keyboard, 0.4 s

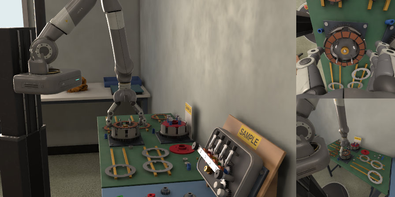R -115 499 1686, 1 100 0, 99 -1 16, 133, tips 0 -82 176, 30 95 177, 0 75 178, -30 95 176. Base. Camera 594, 0 22 98, 100 1 0

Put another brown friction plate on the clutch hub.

> f20 x15
